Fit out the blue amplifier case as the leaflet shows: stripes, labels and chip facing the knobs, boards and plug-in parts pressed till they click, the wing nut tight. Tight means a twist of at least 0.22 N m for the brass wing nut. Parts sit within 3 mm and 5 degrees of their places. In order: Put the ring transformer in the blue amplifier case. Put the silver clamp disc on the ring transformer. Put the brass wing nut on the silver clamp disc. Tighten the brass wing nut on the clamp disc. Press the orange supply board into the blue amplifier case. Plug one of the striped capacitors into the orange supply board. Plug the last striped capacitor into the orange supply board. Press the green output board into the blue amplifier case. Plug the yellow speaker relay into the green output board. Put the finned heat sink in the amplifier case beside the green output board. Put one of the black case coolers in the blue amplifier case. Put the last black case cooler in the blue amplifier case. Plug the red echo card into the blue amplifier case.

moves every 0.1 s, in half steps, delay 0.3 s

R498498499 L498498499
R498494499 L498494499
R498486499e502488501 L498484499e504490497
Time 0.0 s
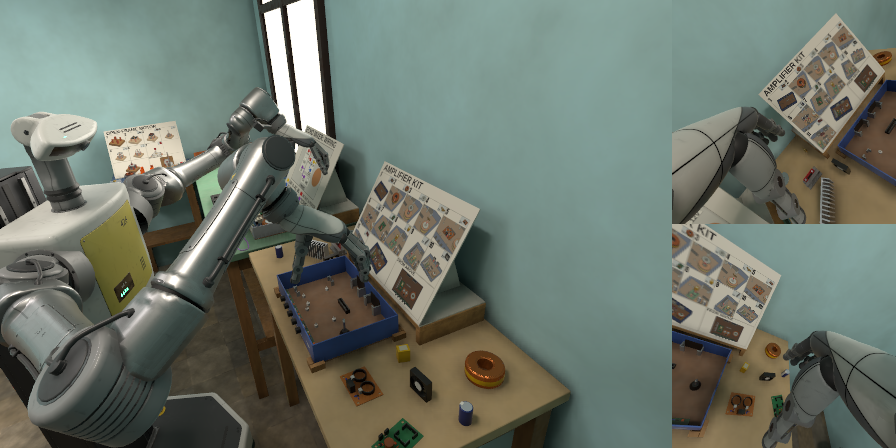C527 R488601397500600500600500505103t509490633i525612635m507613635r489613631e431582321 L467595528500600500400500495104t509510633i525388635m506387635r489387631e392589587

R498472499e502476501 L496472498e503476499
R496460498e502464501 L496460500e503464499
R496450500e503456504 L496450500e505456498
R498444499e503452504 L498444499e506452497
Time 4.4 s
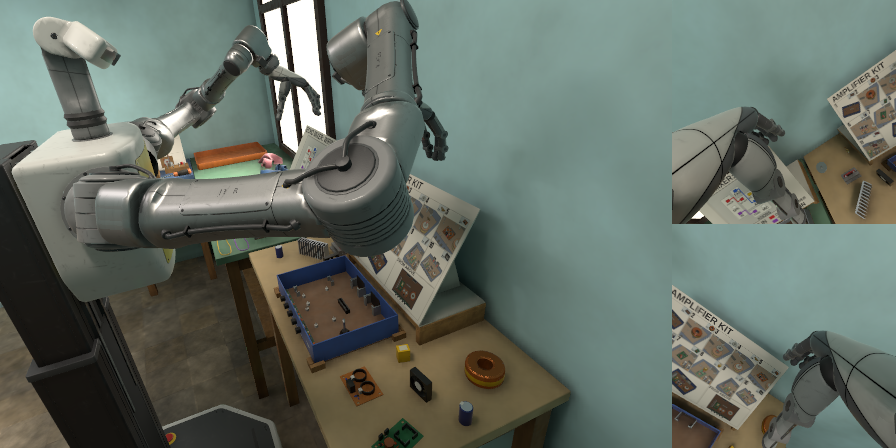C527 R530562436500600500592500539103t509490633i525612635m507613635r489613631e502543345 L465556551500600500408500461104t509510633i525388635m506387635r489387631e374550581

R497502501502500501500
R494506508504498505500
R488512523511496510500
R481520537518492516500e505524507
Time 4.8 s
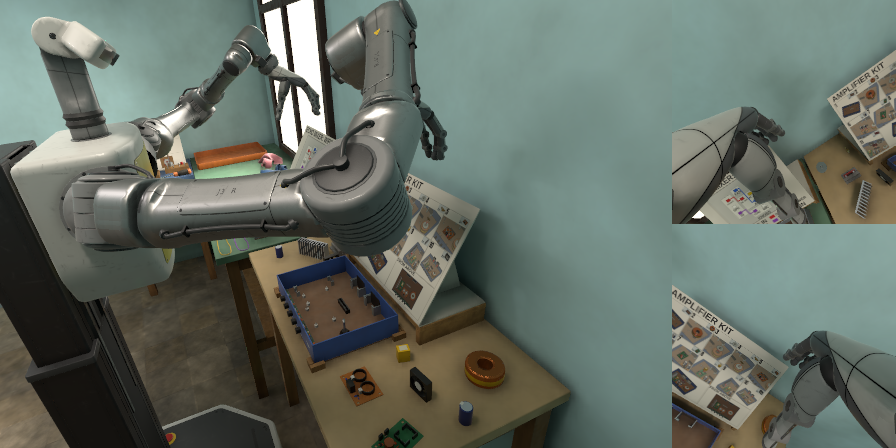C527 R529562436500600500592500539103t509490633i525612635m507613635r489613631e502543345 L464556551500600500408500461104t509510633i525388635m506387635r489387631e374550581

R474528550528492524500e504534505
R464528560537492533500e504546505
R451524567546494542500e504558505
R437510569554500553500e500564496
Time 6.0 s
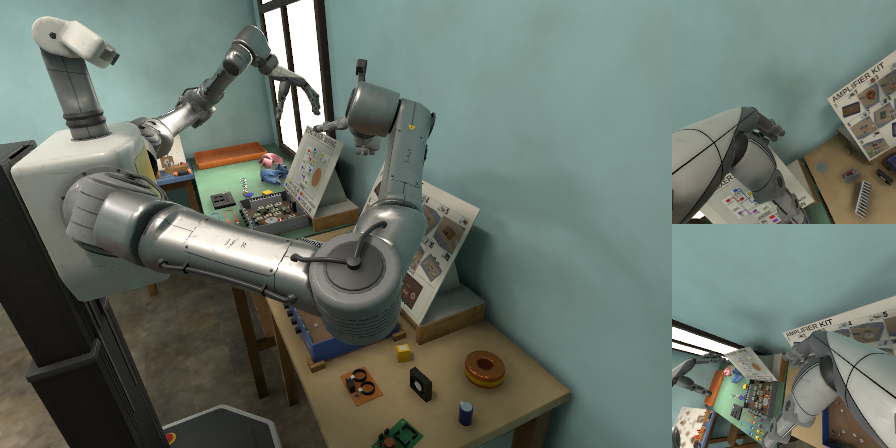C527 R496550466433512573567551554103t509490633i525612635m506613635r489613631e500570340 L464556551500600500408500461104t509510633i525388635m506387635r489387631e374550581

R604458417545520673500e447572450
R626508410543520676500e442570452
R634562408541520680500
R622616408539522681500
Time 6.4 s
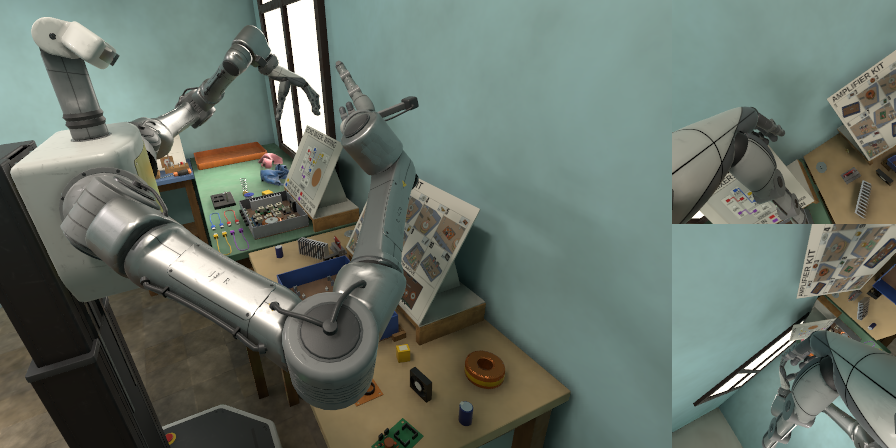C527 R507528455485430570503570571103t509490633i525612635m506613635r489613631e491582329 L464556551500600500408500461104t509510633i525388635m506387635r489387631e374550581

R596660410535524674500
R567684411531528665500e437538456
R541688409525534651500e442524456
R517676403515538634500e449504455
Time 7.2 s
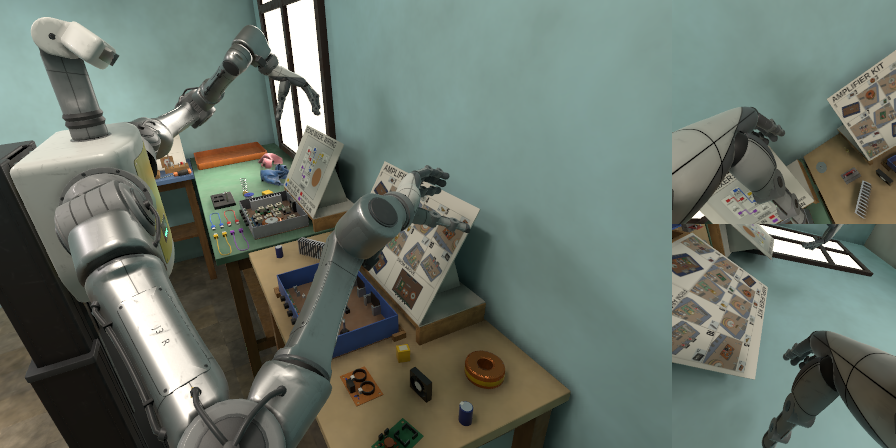C527 R546586414585547525493464593103t509490633i525612635m506613635r489613631e466597308 L464556551500600500408500461104t509510633i525388635m506387635r489387631e374550581

R446576427495530574500e478472473
R442562438493526564500e483472477
R443550450495522554500e486476484
R450536458495520545500e490482488
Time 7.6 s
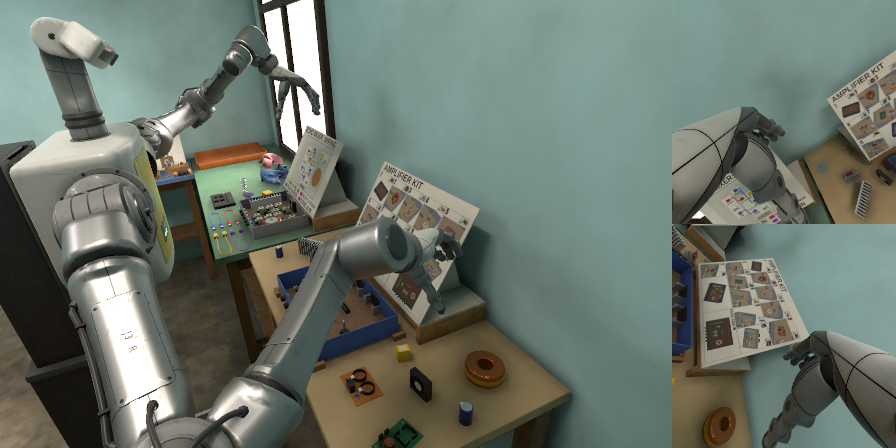C527 R537611395544589509537472589103t509490633i525612635m506613635r489613631e457593299 L464556551500600500408500461104t509510633i525388635m506387635r489387631e374550581

R456526468495514536500e495486493
R466516478495510527500
R478508486496506516500
hold
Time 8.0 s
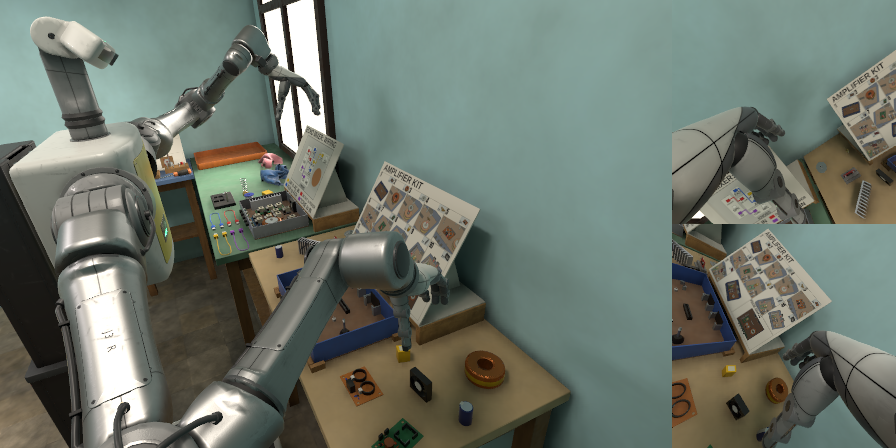C527 R525622385510599502557492582103t509490633i525612635m506613635r489613631e453589295 L464556551500600500408500461104t509510633i525388635m506387635r489387631e374550581

R495498497
R498498499499500502500
R498498499
L498500499
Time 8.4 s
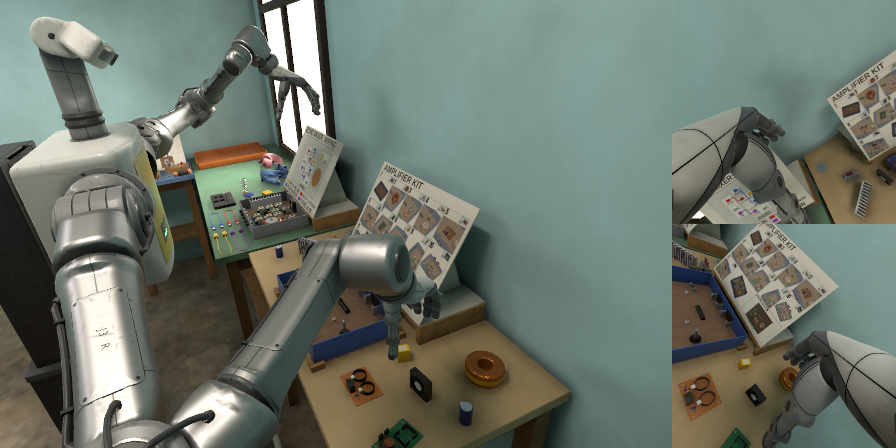C527 R521624383501600500560499580103t509490633i525612635m506613635r489613631e452586294 L464556551500600500408500461104t509510633i525388635m506387635r489387631e374550581

R522512509 L508530506500498500500
R555532524 L523572517500494500500
R576546535 L535600523500492500500
R583548539 L539608525500492500500
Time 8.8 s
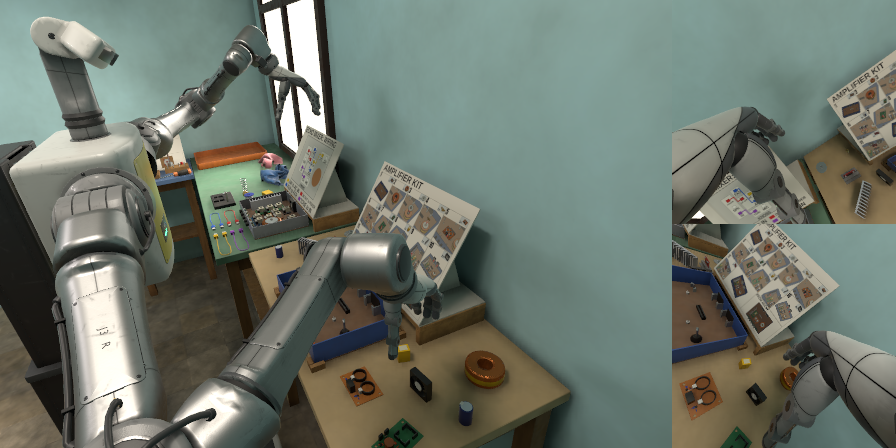C527 R521624382500600500560500580103t509490633i525612635m506613635r489613631e452586294 L465557551500600500408500461104t509510633i525388635m506387635r489387631e374550581

R583548536 L537606524501490498500
R579546535 L534604522501490498500
R577546534 L532604521501492498500
R578548536 L534606522501492498500
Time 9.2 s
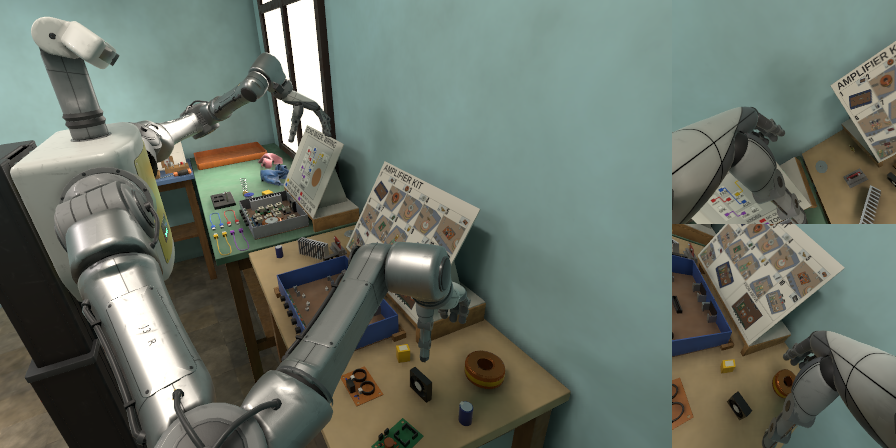C527 R538634390498600500560501580103t509490633i525612635m506613635r489613631e463594303 L472578556499600500410499456104t509510633i525388635m506387635r489387631e375560581

R575552534 L535608523501492498500
R567556531 L537606524501490498500
R548562521 L535606523501490498500
R522564509 L534606522501492498500
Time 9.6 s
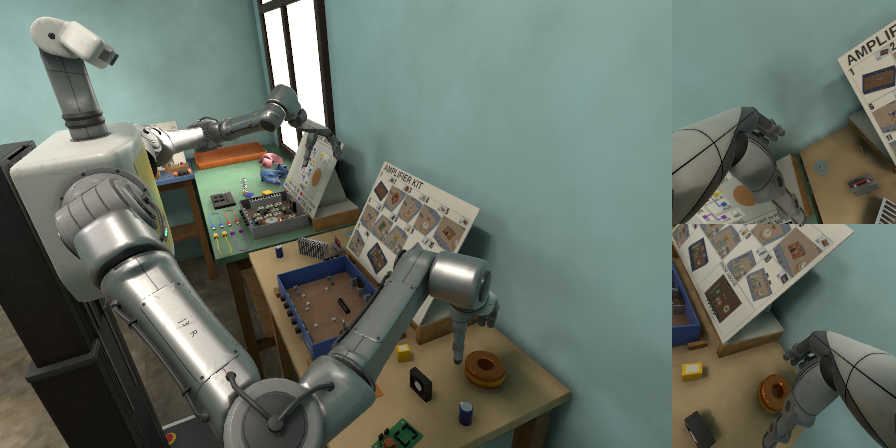C527 R555644397498600500560501580103t509490633i525612635m506613635r489613631e474601317 L480600560499600500413499450104t509510633i525388635m506387635r489387631e378573580

R506546501 L534606522501492498500
R498520499 L535602523501492498500
R498502499 L535604523501490498500e528554472
L534606522501490498500e529552470
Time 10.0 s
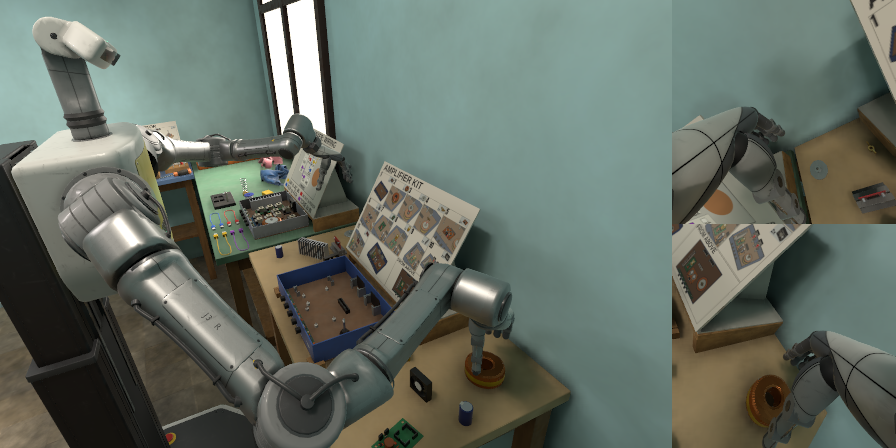C527 R563657401499600500560501580103t509490633i525612635m506613635r489613631e479606328 L488623566499600500417499445104t509510633i525388635m506387635r489387631e381587576

L527602517e525550470
R498498499500502500500 L519592512502496496500e517546473
L508584506
L501580503
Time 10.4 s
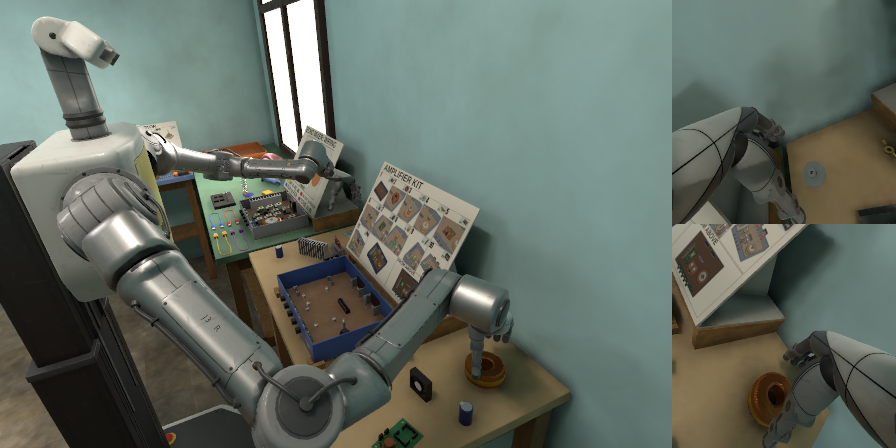C527 R563659400500600500560500580103t509490633i525612635m506613635r489613631e478608329 L496645570499600499420499440104t509510633i525388635m506387635r489387631e386598571

L497556501
L498524499
hold
hold
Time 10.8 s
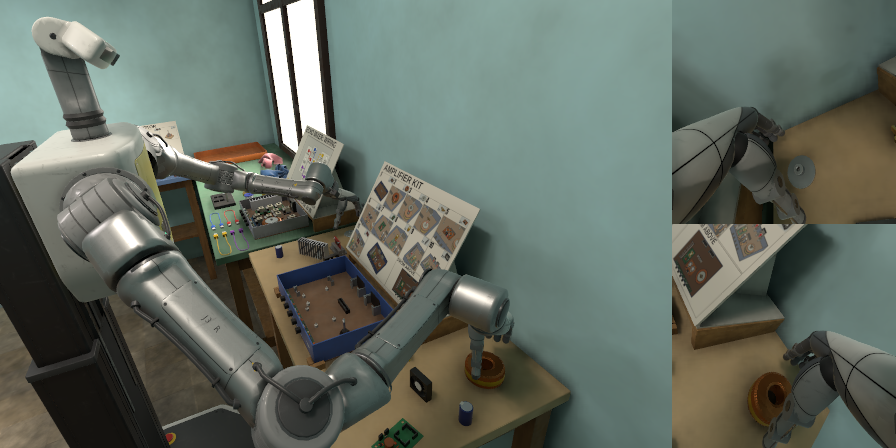C527 R563659400500600500561500580103t509490633i525612635m506613635r489613631e478608329 L497663571499600500421499439104t509510633i525388635m506387635r489387631e388607565

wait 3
R497496501 L497496501
hold
hold
L498498499
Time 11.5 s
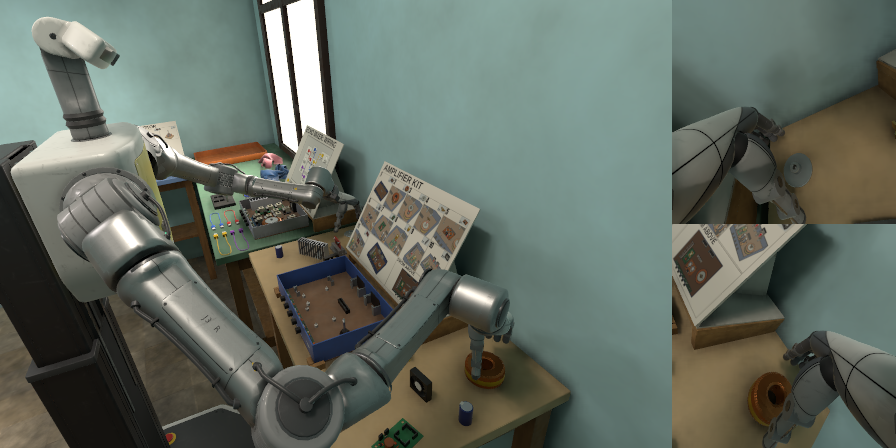C527 R563659400499600500561500580103t509490633i525612635m506613635r489613631e478608329 L498664571500600500421500439104t509510633i525388635m506387635r489387631e388609564

hold
R498506499t500502501i500498501m500498500r500498500
R498530499t501505501i500495501m500495500r500495500
R498550499501498498500t501506500i500496500m500495500r500495500
R498548499t501505500m500495500r500495500
R498532499t501504500i500503498m500495500r500495500
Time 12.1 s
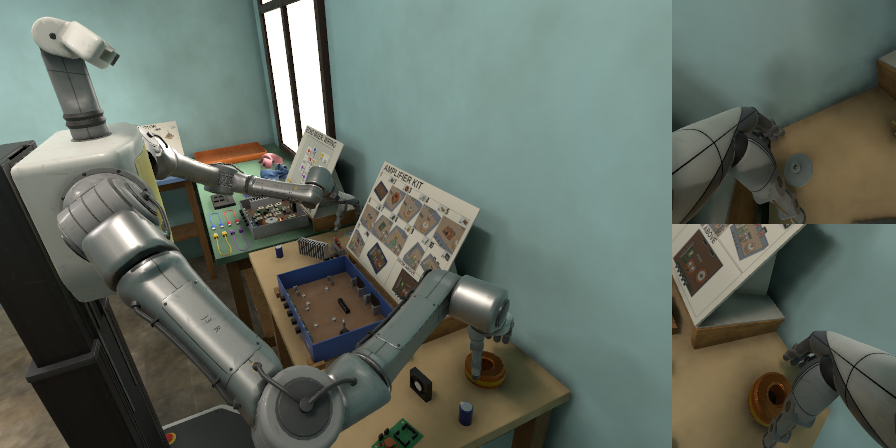C527 R563660400500600500561500580103t509491633i525611635m506612635r489612631e478608329 L497664571500600500421500439104t509510633i525388635m506387635r489387631e388608564

R497514501t501505500m500495500r500495500
Rt501505500i500509498m500495500r500495500
Rt501505500m500495500r500495500
Rt501505500m500495500r500495500
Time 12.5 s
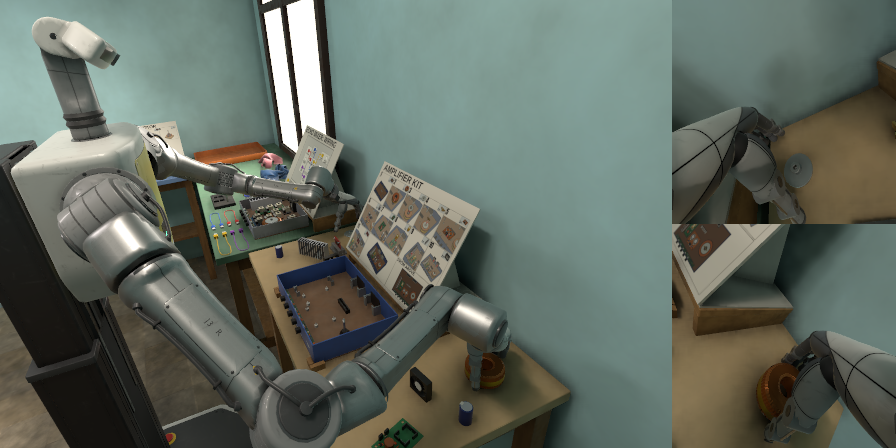C527 R564669400500600500560500580089t510498634i524603637m506605635r489605631e477612331 L498664571500600500421500439104t509510633i525388635m506387635r489387631e388608564

Rt501505500m500495500r500495500
Rt501505500m500495500r500495500
Rt500499500m500495500r500495500
Rt500503500i500501500m500499500r500503500
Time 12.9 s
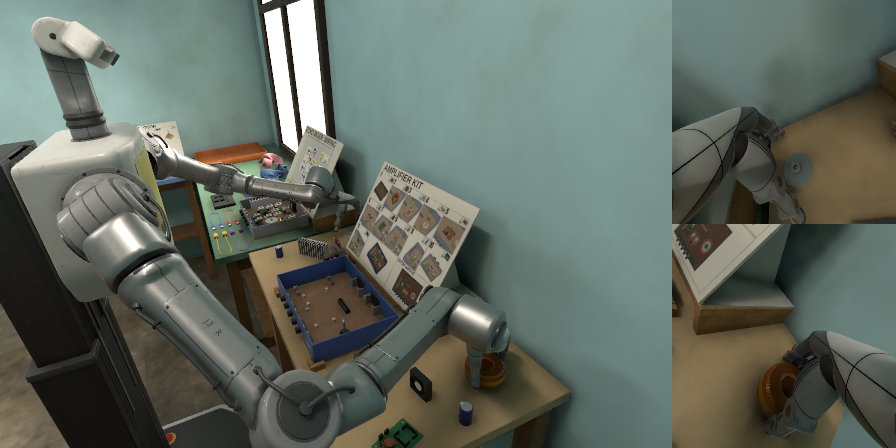C527 R563669400500600500560500580084t511504634i524610636m506598635r489599631e476612331 L498664571500600500421500439104t509510633i525388635m506387635r489387631e388608564

Rt501519500i500492502m500496500
Rt502535496i500483503m500492499
Rt503542493i499479503m500488498
Rt502536494m500484498
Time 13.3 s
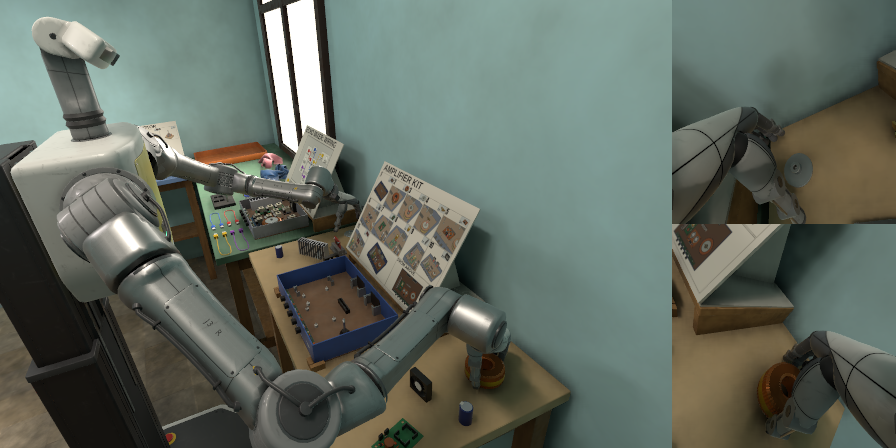C527 R563669400500600500560500580082t511505634i524610635m506596635r489597631e476612331 L498664571500600500421500439104t509510633i525388635m506387635r489387631e388608564

Rt502536492i499486501m500478497r500497500
Rt502536492
Rt502536492
Rt502537492m500478497
Rt502537492r500494500
Rt502537492
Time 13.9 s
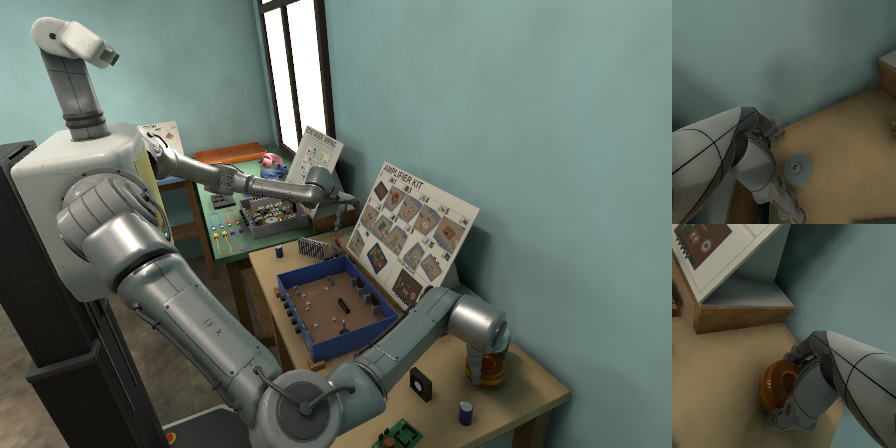C527 R563669400500600500560500580070t512511634i525597638m506599635r489596631e477612331 L498664571500600500421500439104t509510633i525388635m506387635r489387631e388608564

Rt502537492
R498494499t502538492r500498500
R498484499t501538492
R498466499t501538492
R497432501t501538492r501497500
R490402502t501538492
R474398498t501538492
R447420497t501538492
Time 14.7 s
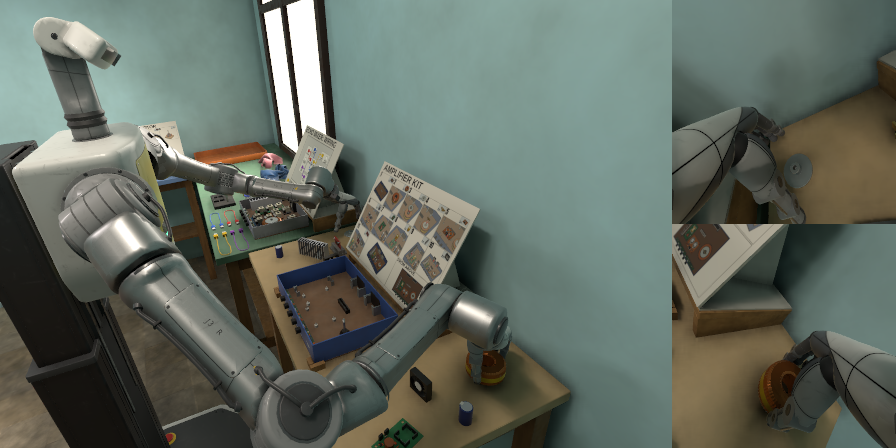C527 R563666400500600500560500580070t512511634i525597638m506599635r488596631e477611330 L498664571500600500421500439104t509510633i525388635m506387635r489387631e388608565

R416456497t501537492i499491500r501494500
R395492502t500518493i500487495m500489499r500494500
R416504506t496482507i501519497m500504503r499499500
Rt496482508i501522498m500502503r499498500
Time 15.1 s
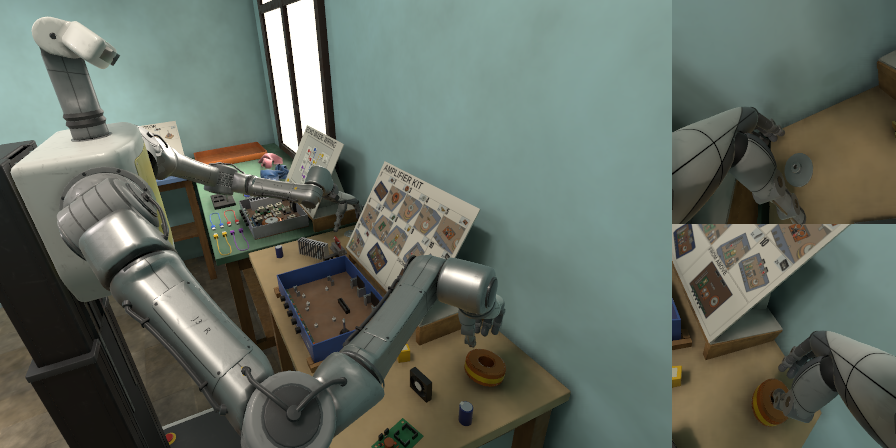C527 R556647400501600500560499580023t518543629i524586639m506579633r489593631e476605323 L497664571500600500421500439104t509510633i525388635m506387635r489387631e388608565

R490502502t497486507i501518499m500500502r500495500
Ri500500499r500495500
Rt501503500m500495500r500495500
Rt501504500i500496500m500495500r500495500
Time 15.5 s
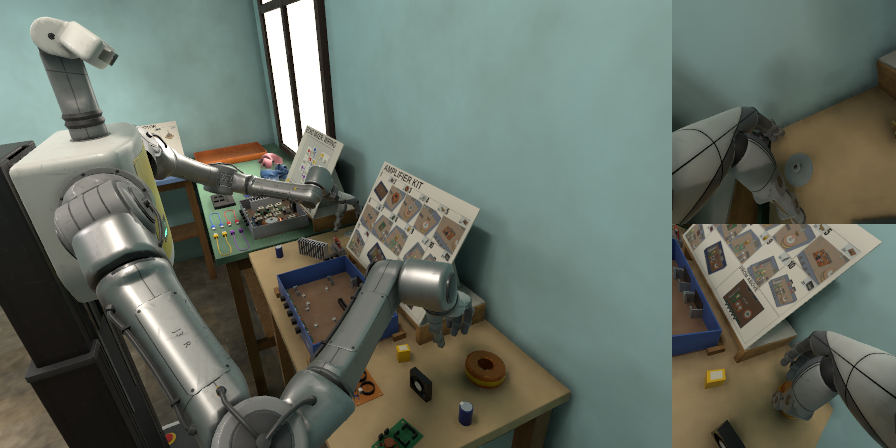C527 R543647401501600500560499580041t516533634i525602636m506579635r489590631e469606316 L497664571500600500421500439104t509510633i525388635m506387635r489387631e388608564

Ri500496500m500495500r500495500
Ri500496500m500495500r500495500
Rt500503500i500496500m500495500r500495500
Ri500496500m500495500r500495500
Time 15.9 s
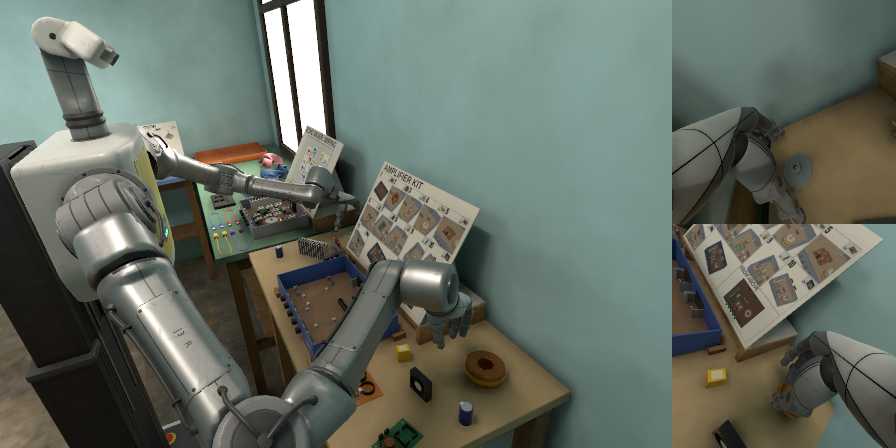C527 R543648401500600500560500580033t516536634i525598636m506572635r489582631e469606316 L498664571500600500421500439104t509510633i525388635m506387635r489387631e388608564

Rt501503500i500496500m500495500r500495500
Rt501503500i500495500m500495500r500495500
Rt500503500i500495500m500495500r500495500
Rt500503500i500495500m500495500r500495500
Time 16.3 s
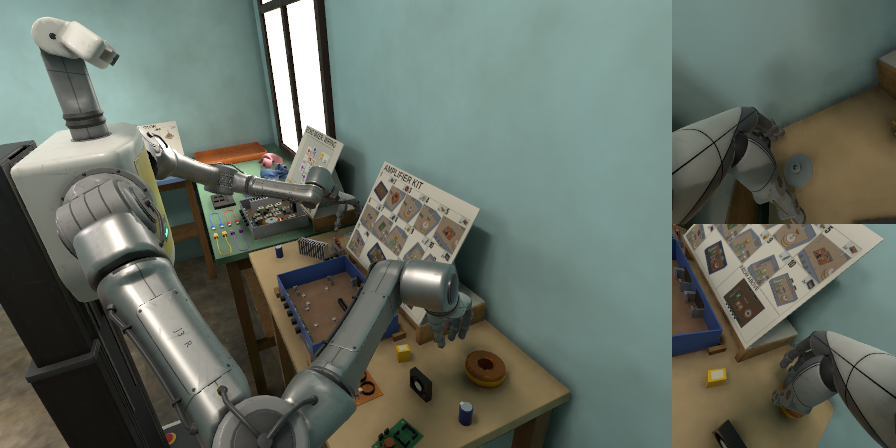C527 R543648401500600500560500580024t517539634i525593636m506566635r489576631e469606316 L498664571500600500421500439104t509510633i525388635m506387635r489387631e388608564

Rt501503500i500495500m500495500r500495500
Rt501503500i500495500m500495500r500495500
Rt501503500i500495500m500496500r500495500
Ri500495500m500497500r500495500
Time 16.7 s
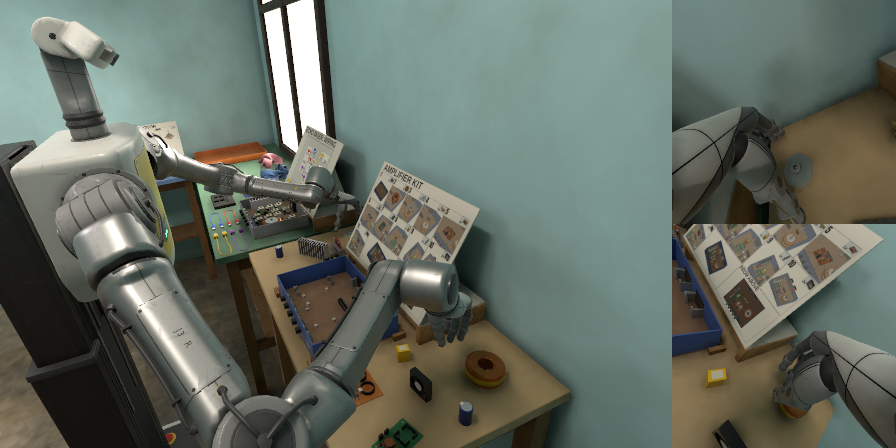C527 R543648401500600500560500580014t517542634i525586636m506560635r489570631e469606316 L498664571500600500421500439104t509510633i525388635m506387635r489387631e388608564

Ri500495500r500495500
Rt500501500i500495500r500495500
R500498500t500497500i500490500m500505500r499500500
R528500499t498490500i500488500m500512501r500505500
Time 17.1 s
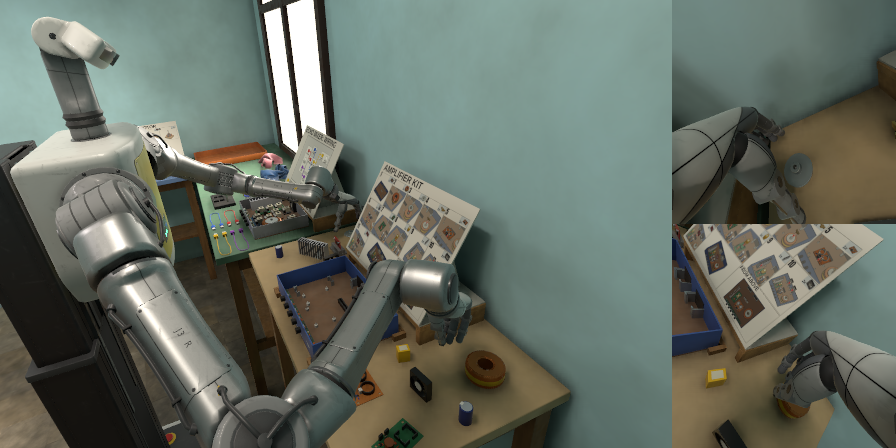C527 R543648401500600500560500580006t518545635i525580636m506555636r489563631e469606316 L498664571500600500421500439104t509510633i525388635m506387635r489387631e388608564

R566502499t498487500i500494500m500513500r500509500
R589510499t498487500i500502500m500512500r500510500
R590520497t498488500i500508500m500511499r500511500
R563536497t498489500i500510500m500511500r500511500
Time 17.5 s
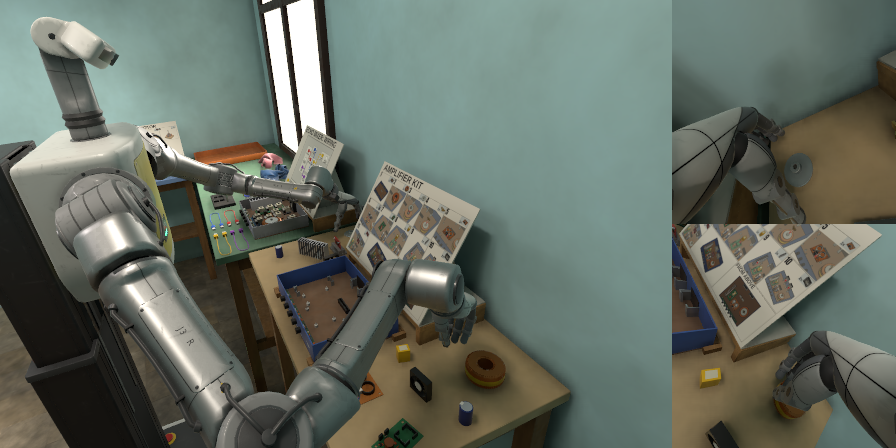C527 R547648401500600500560500580010t517540635i525569636m506563636r488564631e470606317 L497664571500600500421500439104t509510633i525388635m506387635r489387631e388608564

R528550499t498489500i500511500m500511500r500511500
R503542499t498489500i500511500m500511500r500511500
R496520500t498489500i500511500m500511500r500511500
Rt498489500i500511500m500511500r500511500
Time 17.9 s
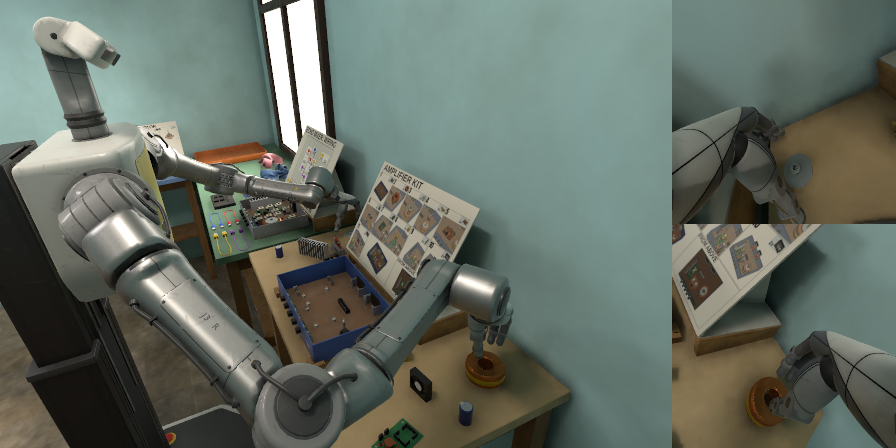C527 R563654400499600500560500580036t514525635i525577636m506578636r488578631e479605327 L498664571500600500421500439104t509510633i525388635m506387635r489387631e388608564

R498500499t498489499i500511500m500511500r500511500
Rt498489499i500511500m500511500r500511500
R498498499t498489499i500511499m500511499r500511500
Rt498489500i500511500m500511500r500511500
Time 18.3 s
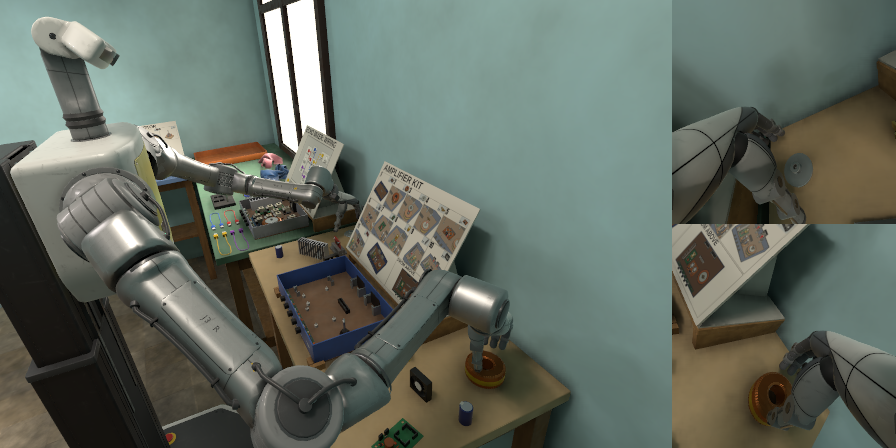C527 R563659400500600500560500580064t512511635i525591636m506592636r488592632e478608328 L497664571500600500421500439104t509510633i525388635m506387635r489387631e388608564

Rt499491500i500509500m500504500r500506500
Rt500499500i500499500r500500499
Rt500499500i500499500m500502500r500501500
Rt500497500i500503500m500506500r500505500
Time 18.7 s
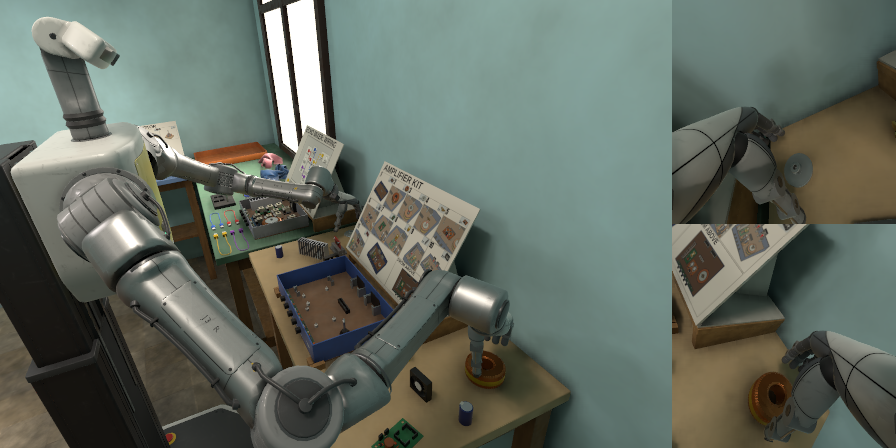C527 R563659400500600500560500580093t510496634i525607636m506606635r488606632e478608328 L498664571500600500421500439104t509510633i525388635m506387635r489387631e388608564

Rm500505500
hold
hold
hold
R500526500
